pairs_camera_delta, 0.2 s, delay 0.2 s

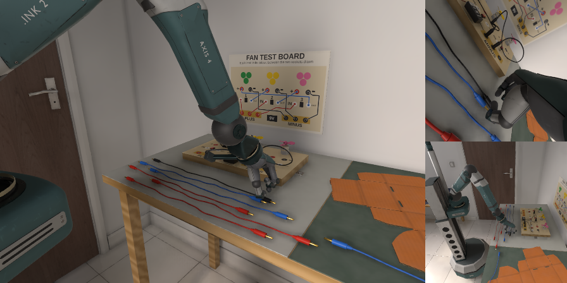R 145 141 675, 24 96 14, 62 -26 74, 6, tips 18 32 106, 18 62 107, 6 43 74. Base. Camera 364, -3 -95 -31

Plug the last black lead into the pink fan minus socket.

position x=+2 y=+11 z=+5 rotation rx=-1.5 ry=-1.7 rz=-2.0 grip=+1 thumb thumb_x=+0 thumb_y=-1 thumb_z=+1 index index_x=+0 index_y=+2 index_z=+1 middle middle_x=+0 middle_y=+0 middle_z=+0 | base forward=+0 left=+0 turn_left=+0.0
